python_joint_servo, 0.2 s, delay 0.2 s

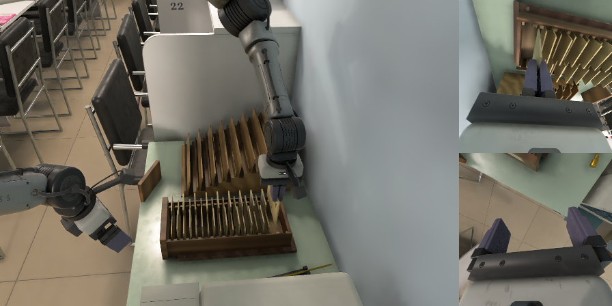R joints 56 17 -126 100 30 -38 30, 275 11 197, 2 39 -92, 100 -5 0, 94. L joints 31 47 -69 76 57 -58 -8, 434 370 169, 0 0 -100, -63 -78 0, 3. Torso joints 682. Base. Camera 800 -163 780, -56 56 -61, 70 71 1
right.servo_j([0.985, 0.292, -2.191, 1.749, 0.528, -0.672, 0.516])
right.gripper.move(0.094)
left.servo_j([0.545, 0.819, -1.208, 1.327, 0.989, -1.013, -0.133])
left.gripper.move(0.003)
torso.move(0.682)
base.move(0.000, 0.000, 0.000)

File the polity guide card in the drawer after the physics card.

left.servo_j([0.529, 0.765, -1.214, 1.231, 0.971, -0.972, -0.150])
left.gripper.move(0.000)
